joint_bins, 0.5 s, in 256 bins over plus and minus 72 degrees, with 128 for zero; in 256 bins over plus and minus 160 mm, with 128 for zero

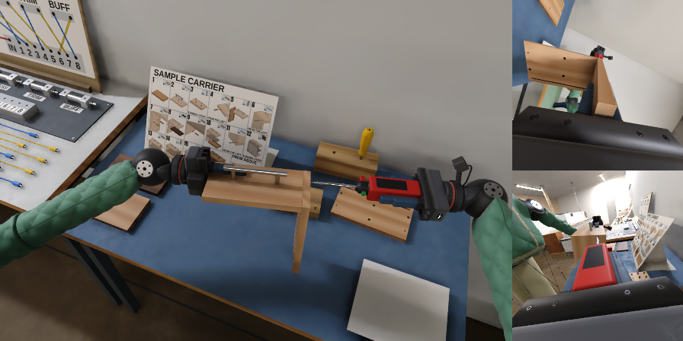R joints 38 51 -35 91 148 -83 99, 741 -294 287, -26 97 0, 97 26 0, 42. L joints 25 39 -36 123 98 -32 58, 657 11 290, 25 -97 -1, 19 4 98, 16. Torso joints 753. Base. Camera 181 -216 931, 60 24 -76, 37 -93 0

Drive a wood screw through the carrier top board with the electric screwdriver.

128 127 128 130 127 130 129 74 128 128 128 128 128 128 128 0 128 128 128 128
